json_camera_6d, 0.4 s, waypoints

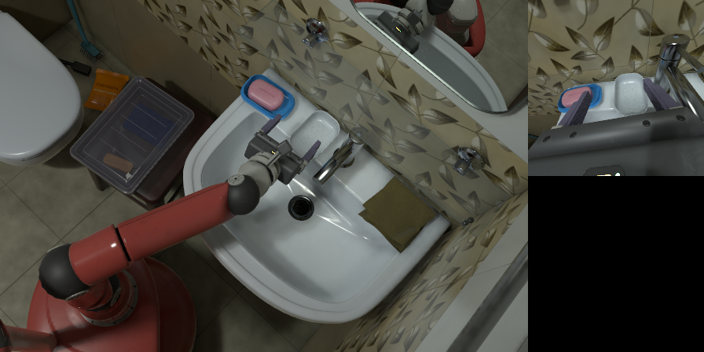R 69 -92 1206, 51 -58 64, 81 57 -15, 93. Camera 2046, 10 -32 -94
{"arm": {"position": [0.069, -0.092, 1.206], "rotation": [0.276, -0.590, -0.759, 0.812, 0.566, -0.145], "gripper": 0.093}}

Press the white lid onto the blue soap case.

{"arm": {"position": [0.086, -0.081, 1.253], "rotation": [0.240, -0.489, -0.839, 0.770, 0.622, -0.143], "gripper": 0.093}}
